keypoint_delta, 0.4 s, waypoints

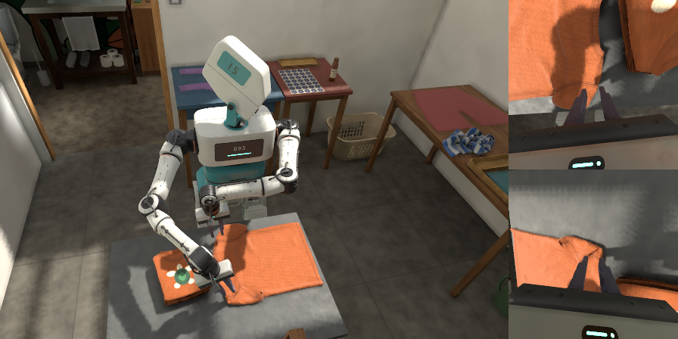R -30 1210 624, 33 94 8, -91 34 -23, 26. L -90 1213 885, 10 99 6, -96 12 -24, 30. Base. Camera 2069, 4 68 73, 100 -6 0

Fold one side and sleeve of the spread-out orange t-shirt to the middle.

R504433503474516487457504492 L517433506474497486476508480 B500500500
